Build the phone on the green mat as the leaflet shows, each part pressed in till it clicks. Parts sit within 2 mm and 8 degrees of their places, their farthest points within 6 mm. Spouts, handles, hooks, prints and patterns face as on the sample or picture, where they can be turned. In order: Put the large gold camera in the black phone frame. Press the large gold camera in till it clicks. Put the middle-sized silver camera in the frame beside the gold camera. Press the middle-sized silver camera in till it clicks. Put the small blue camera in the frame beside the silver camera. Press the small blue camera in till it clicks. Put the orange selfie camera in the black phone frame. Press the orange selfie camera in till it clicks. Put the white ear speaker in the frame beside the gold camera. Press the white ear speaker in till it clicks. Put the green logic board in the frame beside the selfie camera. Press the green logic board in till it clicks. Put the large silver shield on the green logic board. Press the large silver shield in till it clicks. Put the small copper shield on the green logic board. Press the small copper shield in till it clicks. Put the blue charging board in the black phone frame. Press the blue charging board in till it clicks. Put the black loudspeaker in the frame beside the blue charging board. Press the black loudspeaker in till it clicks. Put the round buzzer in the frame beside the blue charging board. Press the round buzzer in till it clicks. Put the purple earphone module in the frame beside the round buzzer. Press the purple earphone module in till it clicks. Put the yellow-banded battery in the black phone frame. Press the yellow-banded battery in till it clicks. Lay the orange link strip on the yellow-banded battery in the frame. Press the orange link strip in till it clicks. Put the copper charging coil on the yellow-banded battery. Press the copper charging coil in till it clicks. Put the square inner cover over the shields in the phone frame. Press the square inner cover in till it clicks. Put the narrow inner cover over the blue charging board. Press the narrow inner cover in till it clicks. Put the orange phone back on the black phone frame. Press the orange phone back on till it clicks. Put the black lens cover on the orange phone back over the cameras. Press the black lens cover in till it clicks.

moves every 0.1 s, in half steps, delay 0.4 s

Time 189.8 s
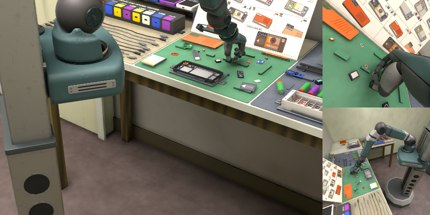C531 R560691647504600502571496570001t517535606i518557608m507544566e503568587

hold
hold
R476490492504498497500
R449482484505496495500
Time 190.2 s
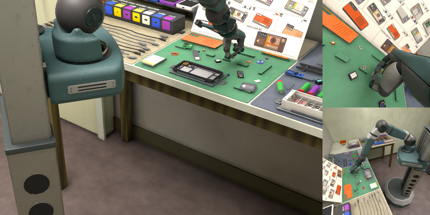C531 R559688647504600503571496570001t517535606i518557608m507544564e502565586

R425482476509494492500
R414492472511492492500
R406500471512492490500
R404502472512490490500
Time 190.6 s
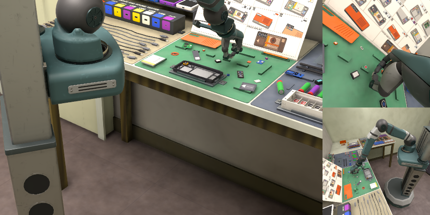C531 R556687646505600504570494571001t517535606i518557608m507544564e501564586

R404500472513490492500
R410502473511490492500
R434512481509492494500
R460522489
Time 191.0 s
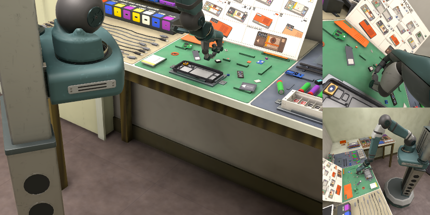C531 R538685640511599513565483574001t517535606i518557608m507544564e495556586

R481518497502498500500
hold
hold
hold
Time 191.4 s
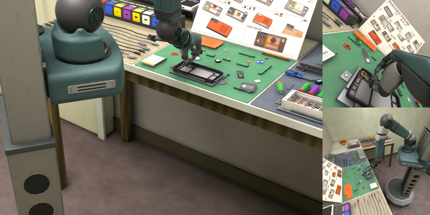C531 R522686636516597521559474576001t517535606i518557608m507544564e491555588

R500502500
R498506500500500502500
R498506500
R500504500
R500502500500500500500
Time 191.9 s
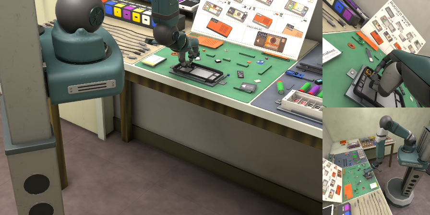C531 R521688636515597521559474576001t517535606i518557608m507544564e491557590

hold
hold
hold
hold
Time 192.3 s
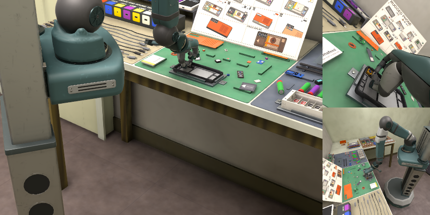C531 R520689636515597521559474576001t517535606i518557608m507544564e491558591

R500500498
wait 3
Rt500502499i500498499
Rt499500500i500499500
Rt500498500i500502500
Rt500497500i499503500
Rt500498500i499504500m500500502
Rt501500500i500503500m500500505
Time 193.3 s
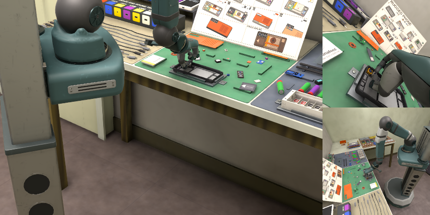C531 R520689636515597521559474576001t517535606i518557608m507544564e491558591

R500498500m500500506
R500490498m500500506
R500482500m500500505
R502474500
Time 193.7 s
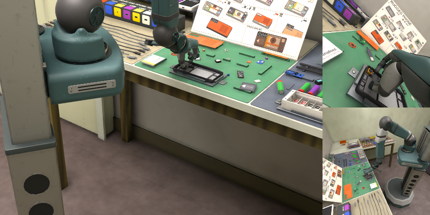C531 R520689636515597521559474576005t517532606i518559608m507544565e491558591

R502472502t499493502i499506500
R503472504
R505472507t499489500i499511500
R508474513i499508500
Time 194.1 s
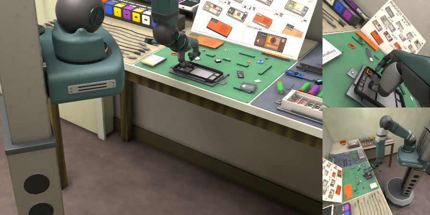C531 R520687636515597521559474576005t518533606i518561608m507543572e491556590

R513480516498500502500t499493500i499509500
R516488520t499493501i499507500
R518494521499502504500t498492504i498509506
R518500521499502504500t498492507i499505507
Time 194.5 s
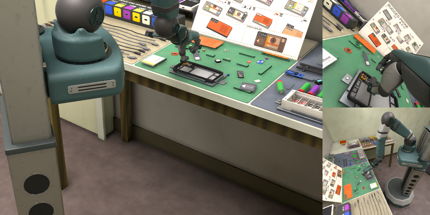C531 R521681636515597521559474576016t517525607i517568608m507543574e488551587

R518504521497502505500t499495507i499506509
R516510520497502505500t501493511i500510512
R513510514t500493511
R507504507t500493508
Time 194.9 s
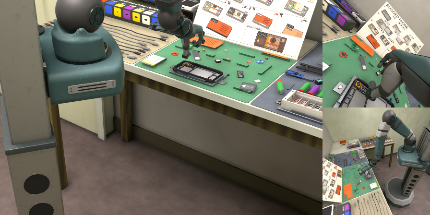C531 R524678640513597520560476576031t516515608i516579610m507543574e488550586

R502500502t500496503
Rt502498500
Rt501499500
R498504500t499499500
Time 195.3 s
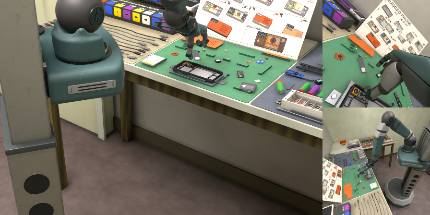C531 R527680644511598518562479576047t515506621i515592624m507543574e489552587

R498512500t499500500
R498518500
R500520502
R500520500
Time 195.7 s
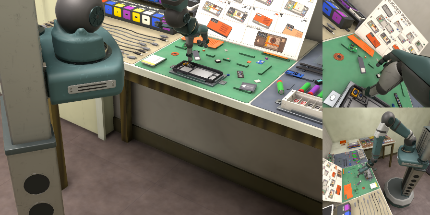C531 R527680644511598518562479576051t516502624i515592625m507543574e489552587

R500526498
R500528498
R500526500
hold
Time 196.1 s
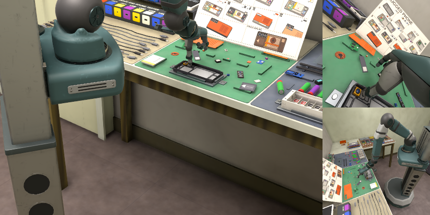C531 R527682645511598518562479576052t515501624i515592625m507543574e490554588

R500524500504500497500
Rt501500501
R500514500
R502496498
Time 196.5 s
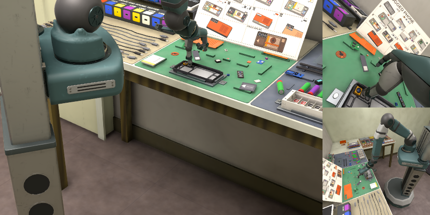C531 R527683645509598517562481576051t515502624i515592625m507543574e490554588

R505482491504506501500
R508474478504514510500t501499500
R513476467501520518500
R516486465498524523500
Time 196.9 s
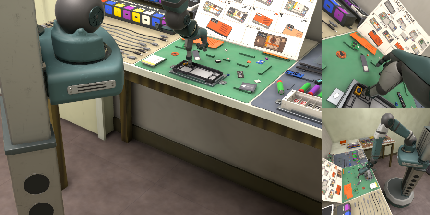C531 R527683645509598516562482576050t514503624i515592625m507543574e489554588

R516490465496526525500
R516490463496528525500
R516490463496528525500
R518492464496528525500
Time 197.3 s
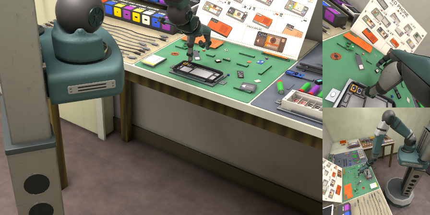C531 R528679640502599516571487569051t515502625i515592625m507543574e489550584

R519492466496530523500
R521492466496530523500
R521490466496530523500
R523492466494530521500
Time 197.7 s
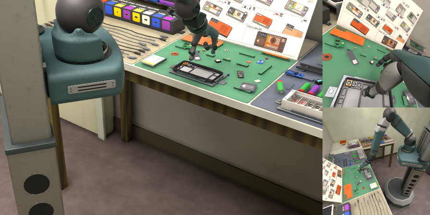C531 R531677633487598515585503553051t515502625i515592625m507543574e490546579

R523494466495530521500
R523494466495530519500
R523504466495528517500
R521522466494526515500
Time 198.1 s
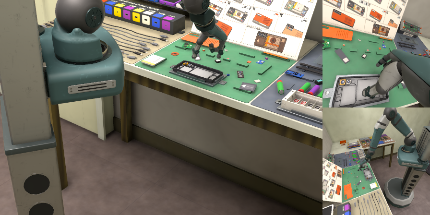C531 R534675626474595517592519533051t515502625i515592625m507543574e491543575

R516528475498518511500
R508518488499508504500
hold
R500500498
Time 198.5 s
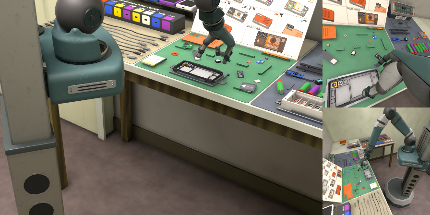C531 R538675619465592520594533513051t515502625i515592625m507543574e493543572

hold
hold
R498516523498492500500
R497530541496484501500
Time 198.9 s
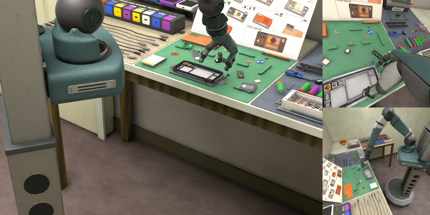C531 R539678617464591522593536507051t515502625i515592625m507543574e496545572

R498534535496486501500
R498524513
R498512500
hold
hold
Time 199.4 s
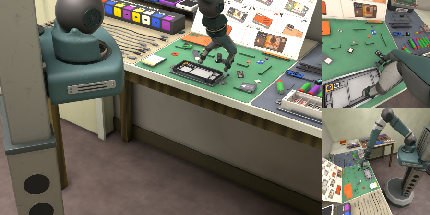C531 R539681621462591518593536512051t515502625i515592625m507543574e497548575

hold
R506500497
R509500494502502500500
R513500492502504500500
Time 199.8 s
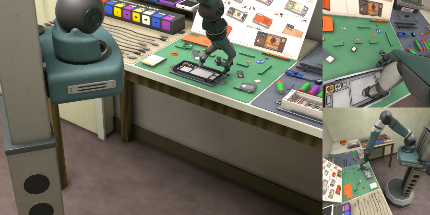C531 R539685622462591517592536514051t515502625i515592625m507543574e499551577

R515500491500504500500
R515500491500504500500
R513500492
R507494495
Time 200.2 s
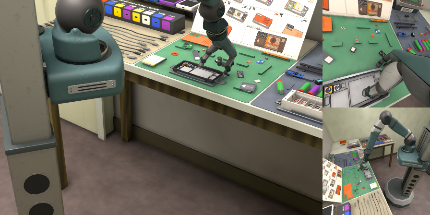C531 R540685622462591517592536513051t515502625i515592625m507543574e499551577

R500490500
R496480503
R496474503
R498480500
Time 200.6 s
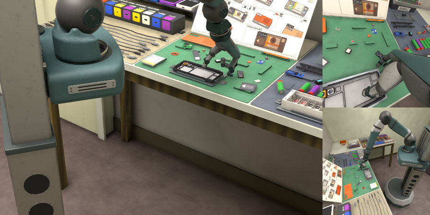C531 R542685620463591518593536511051t515502625i515592625m507543574e500552576

hold
hold
hold
R504498501499486492500t500504497i500491491
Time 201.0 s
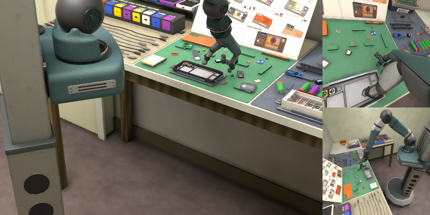C531 R542681621463591518593536511051t515502625i515592625m507543574e499549574

R506498501498472486500t500509491i500487484
R509500503497464482500t500513483i501489484
R507500503497464480500i501491491
R507500503497466480500t501510490i502490497
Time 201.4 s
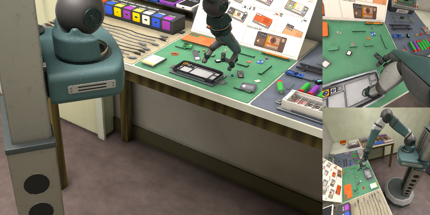C531 R542680621463591518593536511051t515502625i515592625m507543574e498548574

R506498501497466480500t501510496i501490499
R504498501495466481500t501510499i501488500
R505498503495468481500t501509500i501495500
R505500503494468479500t501506500i501495500
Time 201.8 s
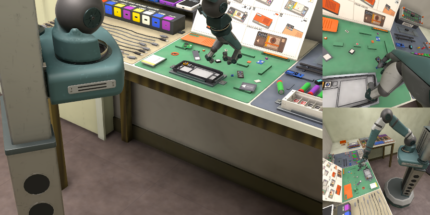C531 R544680621470595509591526531030t516515610i516576608m507543574e498548574

R505500503494468479500t500506500
R504500501494468479500t499496499i500496499
R504500501492468479500t500502497i501491496m500500498
R504500501492470477500t501502500i500499500m499500501
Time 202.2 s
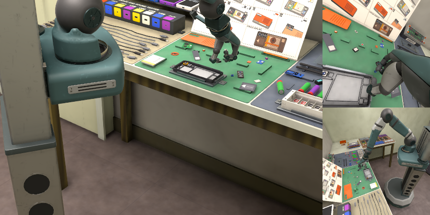C531 R545680621483599499584515552012t517526607i518564608m507543574e498548574

R504500501492470477500t501503501i500502501
R504500501492470477500t500502501
R504500501492470477500
R511500502490470475500
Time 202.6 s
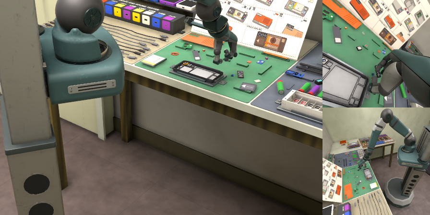C531 R547680621500600492571506570008t517529606i518559607m507543573e497548575

R515504504490472475500
R519510503490472475500
R519516503490474475500
R517532503490478477500
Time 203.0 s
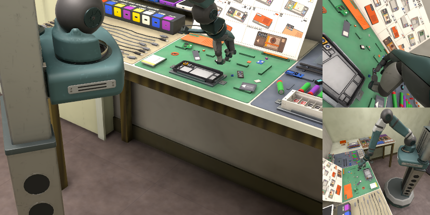C531 R549680621519598488555500584004t518533606i519560607m506543575e497549576

R513546502493482481500
R508536501496490489500
R504514499499496494500
R500500500
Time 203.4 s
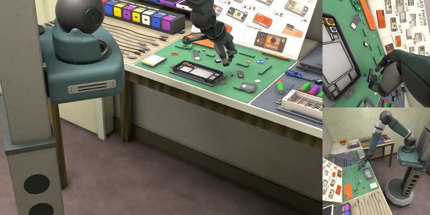C531 R553681622538591486536499593004t518533606i519560608m506543575e499552577

hold
hold
hold
R500512500
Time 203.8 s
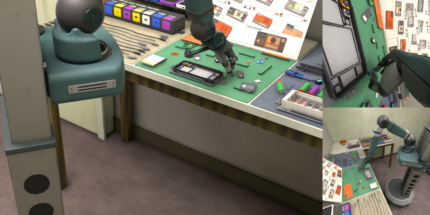C531 R556688622548587487528499596004t518533606i519560608m506543575e502558580

R500524500
R500524500
R500514500
R500506500
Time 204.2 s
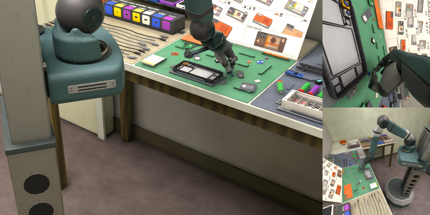C531 R556688622548587487528499596004t518533606i519560608m506543575e502558580

R500502500
hold
hold
Rt500505500i500495500
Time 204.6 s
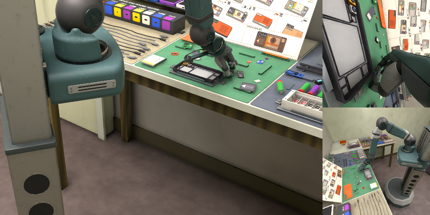C531 R556692622548587487528499596004t518533606i519560608m506543575e504561581

hold
Ri500495500
Ri500495500
Rt500497500i500499500
Rt500499498i500498498m500500498
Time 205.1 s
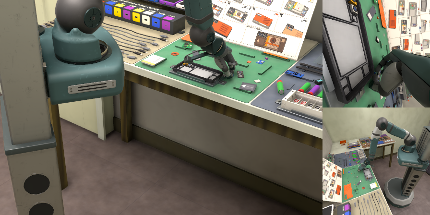C531 R556692622548587487528499596001t517535606i518558608m506543575e504562581

Rt501501498i501498497m501500497
Rt501503498i501496498m500500497
Rt500503499m500500497
Rm500500497
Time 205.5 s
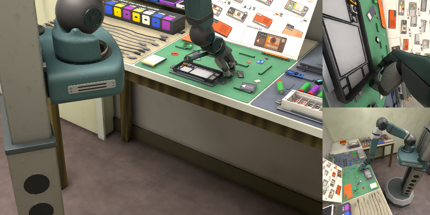C531 R556692622548587487528499596000t517536606i519555608m506543574e504561581

Rm500500497
Rm500500497
Rm500500497
hold
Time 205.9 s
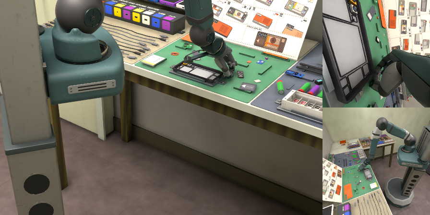C531 R556692622548587487528499596000t518535606i519554607m506543570e504562581

Rm500501498
R500494502500498500500
R499482508
R500480510500498500500
R499488504
hold
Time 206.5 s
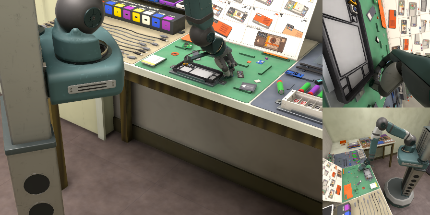C531 R556692622548587487528499596000t518535606i519554607m506544566e504562581

R500500500
hold
R499500506500498500500
R497500519500496500500
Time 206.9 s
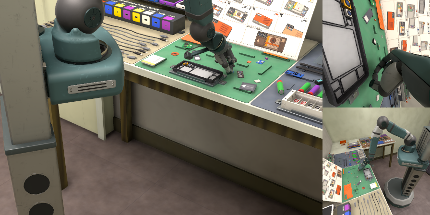C531 R555689623548587487527499596000t518535606i519554607m506544565e503559581

R496502533500494500500i500498499
R495508543500492500500
R494512538m500500501
R495514521
R497512509503504506500
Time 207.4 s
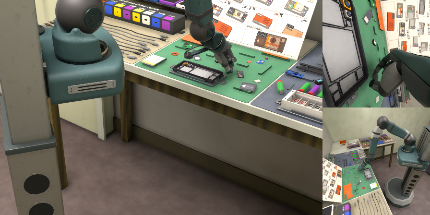C531 R555689625548587488526499597000t518535606i519554607m506544565e502560582

R500508502504514513500
R502502500508522521500
R502500500510524523500
R502500500510526523500
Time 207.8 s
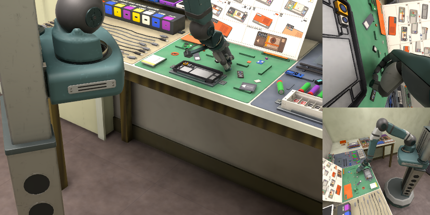C531 R555691632549587490522499597000t517536606i519554608m506544566e502563585

R502502500510526521500
R502502498512526520500
R502502498511526518500t501502499m500500501
R502502498513528518500
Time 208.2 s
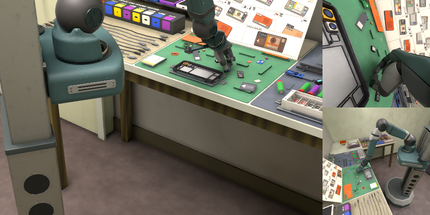C531 R554692632536593489535498594000t517536606i519554608m506544566e502563585

R502502498513528518500
R502502498515528516500t500501500i500499500
R502502498515526514500t499500500i500500501m500500499
R500502498512522512500t500498500i500502500
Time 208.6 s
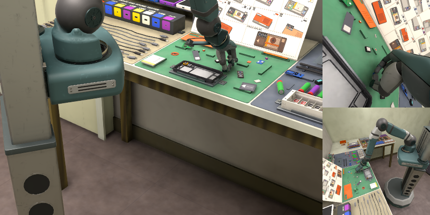C531 R554693632520598491553497585000t517535606i519554607m506544566e503562584

Rt500496500i500504500
Rt500497500i499506500m500500501
Rt500499500m500499504
Rm500500506
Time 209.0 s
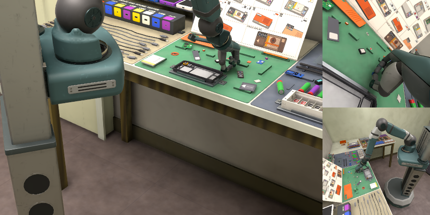C531 R554693632507600499569496572000t517535606i519554608m506544566e503563583

R498498500m500500505
R494498501m500499503
R492500499t501504501i501495500m500500503
hold
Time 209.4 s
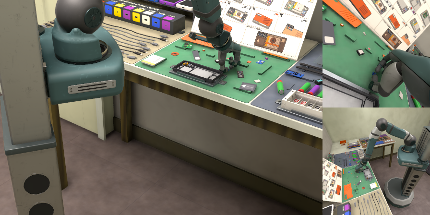C531 R554693632505600501573496569005t517532606i518560608m506544567e504563583

Ri501495500
Rt500502500i500495500
Rt500500499i500497500
Rt500499498i500498498
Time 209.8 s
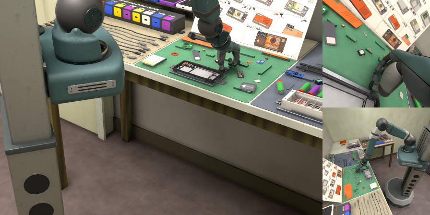C531 R553693632504600501572496569003t517533606i518560608m506543573e503562583

Rt501501498i501497497m500500497
hold
Rt500504499m500500497
Ri500497499m500500497
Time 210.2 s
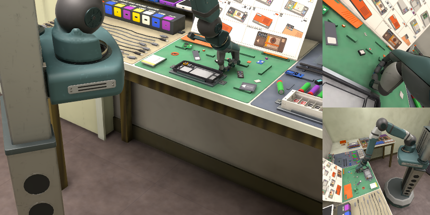C531 R552693632505600501572496569000t518536607i519555609m506544574e503562583

Rm500500497
Rm500500497
Rm500500497
R500496500
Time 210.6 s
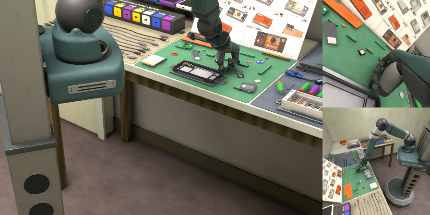C531 R552693632505600501572496569000t518535606i519554607m506544571e503562583

R500490500m500500497
R498482498
R491474497500498500500
R491476497
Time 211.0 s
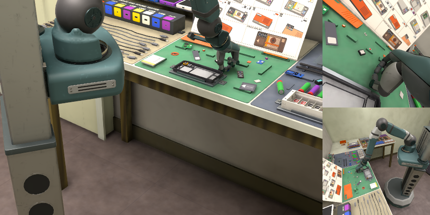C531 R552693632505600501572496569000t518535606i519555608m507544567e503562583

hold
hold
R500500500
hold
